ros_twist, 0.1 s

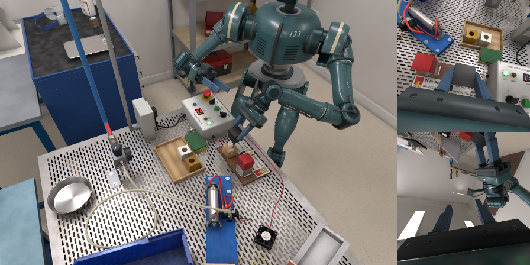R 491 -96 294, 33 94 -8, -85 26 -46, 53. L 513 -13 125, 51 -38 -77, -59 -81 0, 44. Base. Camera 1222 174 892, -61 -30 -73, -45 89 1

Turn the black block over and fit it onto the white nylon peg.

right_twist: {linear: {x: 0.000, y: 0.000, z: 0.000}, angular: {x: 0.00, y: 0.00, z: 0.00}}
right_gripper: {position: 0.053}
left_twist: {linear: {x: 0.046, y: -0.032, z: -0.027}, angular: {x: 0.00, y: 0.00, z: 0.00}}
left_gripper: {position: 0.034}
cmd_vel: {linear: {x: 0.000, y: 0.000}, angular: {z: 0.00}}
